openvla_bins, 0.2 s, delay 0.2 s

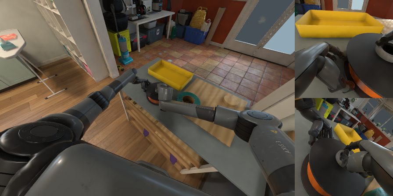R 91 -36 749, 2 44 90, 7 -89 44, 0, tips 35 77 95, 30 110 120, 6 40 64, -13 38 59. L 11 -76 860, 50 78 36, -53 61 -58, 39, tips 17 -9 123, 27 -84 125, 6 -44 75, -13 -40 67. Base. Camera 1437, 0 -63 -78

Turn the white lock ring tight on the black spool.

139 131 127 125 130 129 0 128 128 128 127 127 129 128 128 128 128 128 128 128 128 128 128 128 128 64 128 128 128 128 128 128 128 128 128 128 128 128 128 128 128
